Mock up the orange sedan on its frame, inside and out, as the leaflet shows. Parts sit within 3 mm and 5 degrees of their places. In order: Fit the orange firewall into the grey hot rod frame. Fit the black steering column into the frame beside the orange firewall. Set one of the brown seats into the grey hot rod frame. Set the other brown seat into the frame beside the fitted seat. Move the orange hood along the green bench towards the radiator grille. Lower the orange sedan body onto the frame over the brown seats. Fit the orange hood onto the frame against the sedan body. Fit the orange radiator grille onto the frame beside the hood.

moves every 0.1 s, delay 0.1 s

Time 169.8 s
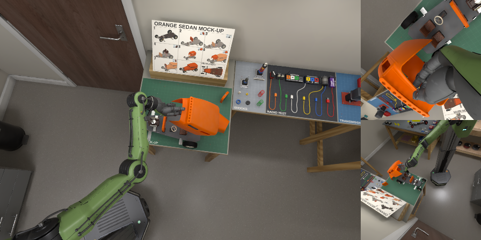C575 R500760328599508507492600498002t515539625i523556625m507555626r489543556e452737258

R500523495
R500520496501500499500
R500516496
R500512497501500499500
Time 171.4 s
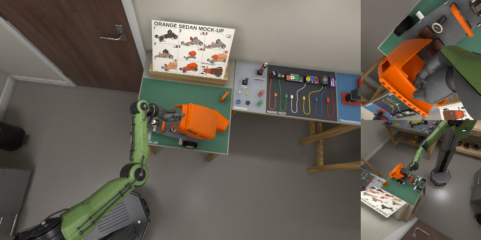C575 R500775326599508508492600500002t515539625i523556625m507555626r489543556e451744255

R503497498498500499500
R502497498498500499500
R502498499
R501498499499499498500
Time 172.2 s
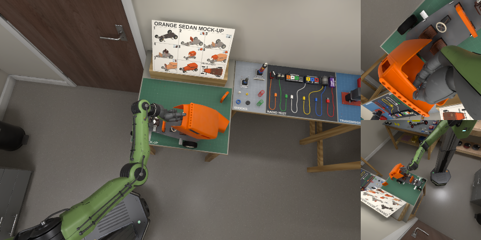C575 R502774327599507510493600496002t515539625i523556625m507555626r489543556e451744255

R500502498499501500500
R501502497
R501503498
R501504498
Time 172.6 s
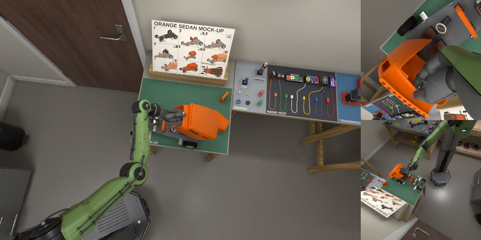C575 R502776326599508509492600496002t515539625i523556625m507555626r489543556e451744256

R501504498
R501505498
R501505499500500500500e499501500
R501504499
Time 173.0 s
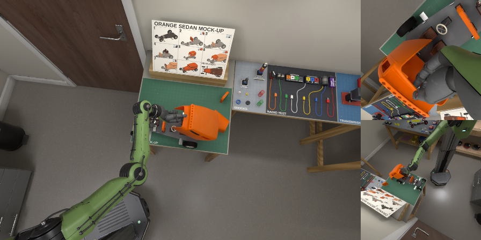C575 R503778326599508509492600496002t515539625i523556625m507555626r489543556e451745255

R501503498
R499507497
R497504499500501501500
R494504501500502502500
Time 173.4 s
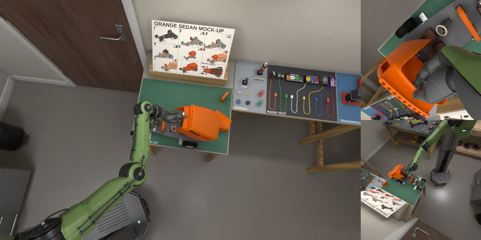C575 R503780326599510509491599496001t515539625i523555625m507555626r489543556e450745255

R489504502501503502500
R485505501502503503500e494504504
R484506501502503503500t499517493m499490496e490499504
R484505500502503503500
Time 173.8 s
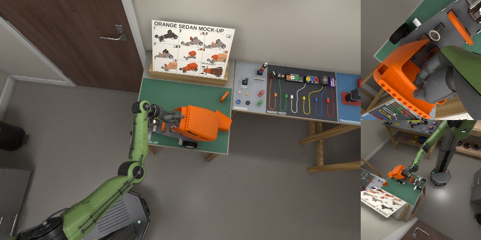C575 R498783327599515505486599498000t515541625i523556625m507555626r489543556e447746258

R480511500502503504500
R479512502502503504500
R479515502501502504500
R480516502501501504500
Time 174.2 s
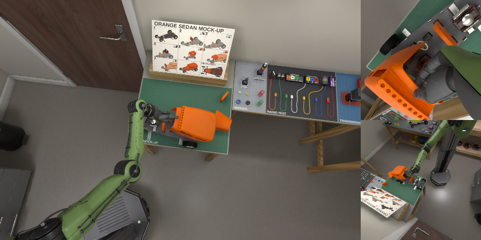C575 R491788327598520502480598501000t515542624i523556625m507554626r489543556e443748259

R482516502501501504500
R484516502500500504500
R485516501500500504500
R486516501500500504500
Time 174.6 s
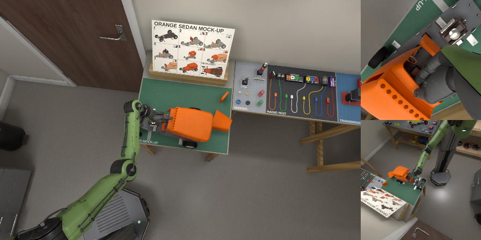C575 R483796328596526501474596502000t515543624i523556625m507555627r489543556e438751260

R488516501500500504500t500514495m498489494
R490514501499500503500
R491512501499500503500
R492511501499500503500
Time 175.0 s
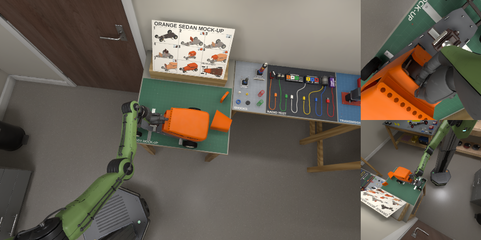C575 R478803328595531501469595502000t513542624i523555625m505555627r489543556e434753261

R495508501
R497505501500499501500
hold
Rt502514495i499492497
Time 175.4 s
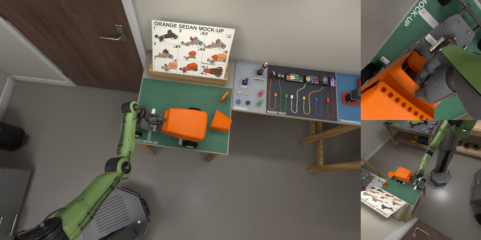C575 R476806329594533501467594501000t513542624i523556625m505555627r489543556e433753262

hold
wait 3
R500500501500500501500
R500500502
hold
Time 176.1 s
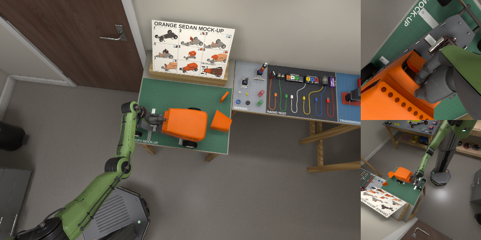C575 R476806329594533501467594501000t514542624i524556625m505555627r489543556e433753262

hold
R500500500
Rt502510496i498494497m500491495
Rt501503499i499498499m500497498
Rt500499500i500501500m500501500
Rt500498500i501502500m500502500
Rt500496500i500503500m500503500
